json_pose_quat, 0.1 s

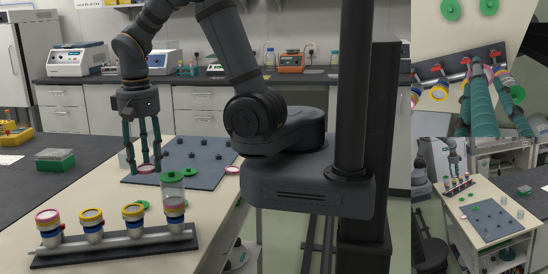R 418 85 192, 0 -1 -100, -56 -83 1, 52. Base. Camera -51 910 564, 33 -89 -31, -94 -33 -6
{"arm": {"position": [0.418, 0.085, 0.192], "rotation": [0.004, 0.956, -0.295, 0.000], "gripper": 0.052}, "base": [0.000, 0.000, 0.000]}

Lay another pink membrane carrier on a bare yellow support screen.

{"arm": {"position": [0.453, 0.131, 0.197], "rotation": [-0.002, 0.956, -0.294, 0.003], "gripper": 0.044}}
